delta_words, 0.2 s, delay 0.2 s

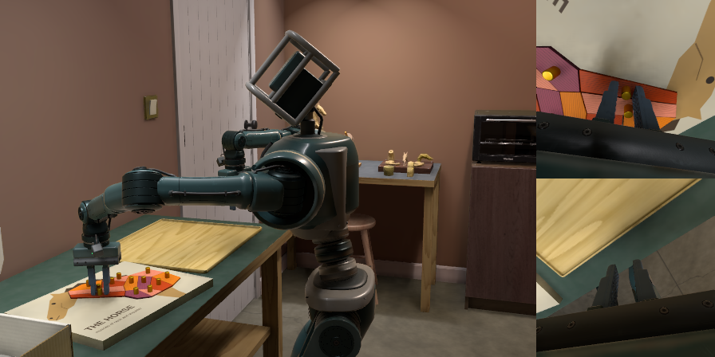R -110 455 1849, 1 100 1, 66 -1 75, 22. L -444 575 1452, 0 100 0, -100 0 -7, 22. Base. Camera 616, 0 20 98, 100 2 0

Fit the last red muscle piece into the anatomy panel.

R right 0 L right 6 up 42 near 3 cw 3
